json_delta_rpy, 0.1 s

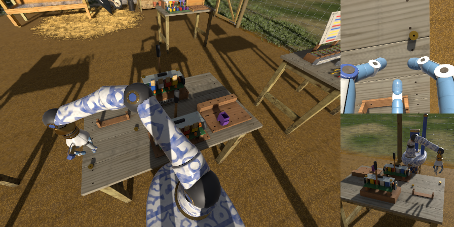R 434 400 151, -1 -1 -100, 65 76 -1, 40, tips 0 -28 147, 24 14 146, -24 14 147. Base. Camera 12 123 784, 60 -23 -77, -36 -93 0

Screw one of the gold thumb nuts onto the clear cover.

{"arm": {"position": {"x": -3.4, "y": 9.8, "z": -16.7}, "rotation": {"roll": -0.1, "pitch": -0.2, "yaw": 8.3}}}
